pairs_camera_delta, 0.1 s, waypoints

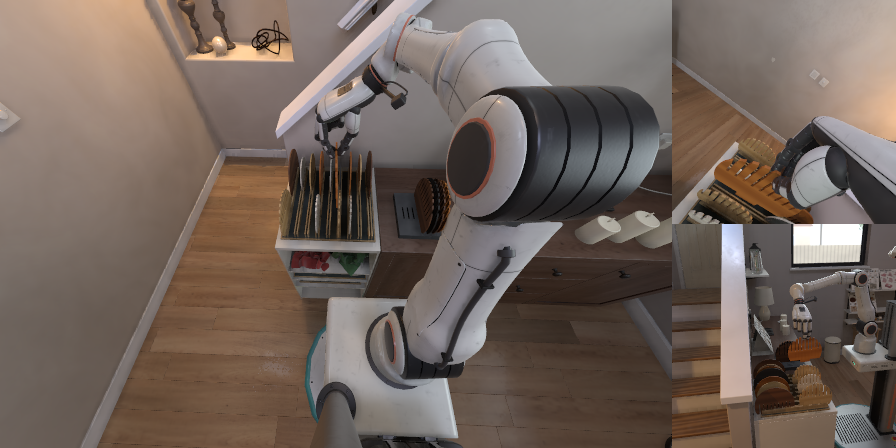R 0 -217 659, -4 53 85, -100 -5 -2, 0, tips 21 54 176, 34 75 178, 9 76 178, -14 60 80, -31 60 73. Base. Camera 811, 0 -54 -84

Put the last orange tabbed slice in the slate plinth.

position x=+76 y=-10 z=-1 rotation rx=-0.7 ry=-0.9 rz=-0.2 thumb thumb_x=+2 thumb_y=+13 thumb_z=-4 index index_x=-2 index_y=-7 index_z=-2 middle middle_x=-1 middle_y=-6 middle_z=-2 ring ring_x=+0 ring_y=+0 ring_z=+0 little little_x=+1 little_y=-1 little_z=+1
